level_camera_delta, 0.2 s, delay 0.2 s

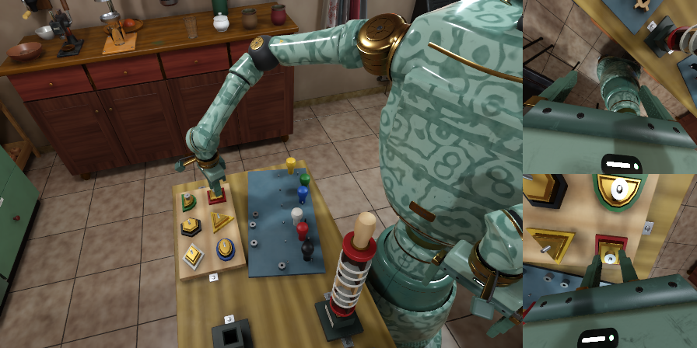R -193 752 696, 0 100 1, -54 0 84, 31. L 325 590 242, -3 100 -2, -63 0 78, 110. Base. Camera 810, -4 70 71, 100 6 0

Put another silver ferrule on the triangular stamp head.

R521463487 L500500500
